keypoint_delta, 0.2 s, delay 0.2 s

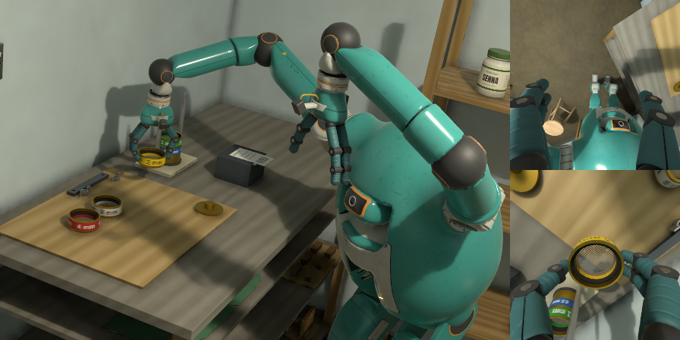R -150 866 2072, -1 100 1, -93 0 -36, 69, tips 0 -43 145, 12 43 147, -12 43 147. L 207 570 1443, 0 100 0, -54 0 84, 126, tips 0 75 145, 12 -74 147, -12 -74 147. Base. Camera 1774, 6 39 92, 99 -15 0

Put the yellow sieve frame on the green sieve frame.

R504406534489500494516501506t500516498i500488499m500486498 L500500500 B500500500
